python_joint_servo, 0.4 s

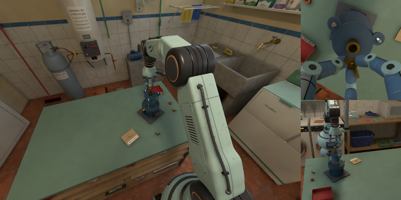R joints 2 37 66 0 73 -104, 606 -23 1106, -1 0 -100, -21 98 0, 12, tips 0 -13 146, 14 8 146, -10 6 146. Torso joints 320. Base. Camera 44 182 1573, 66 -25 -71, -35 -94 0
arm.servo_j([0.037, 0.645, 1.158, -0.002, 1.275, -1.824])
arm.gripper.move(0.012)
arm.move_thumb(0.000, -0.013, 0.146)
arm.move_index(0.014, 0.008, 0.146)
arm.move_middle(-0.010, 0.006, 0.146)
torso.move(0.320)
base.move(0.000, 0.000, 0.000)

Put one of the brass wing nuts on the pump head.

arm.servo_j([0.005, 0.822, 0.886, -0.003, 1.368, -1.872])
arm.gripper.move(0.000)
arm.move_thumb(0.000, -0.004, 0.142)
arm.move_index(0.002, 0.001, 0.140)
arm.move_middle(0.001, 0.000, 0.140)
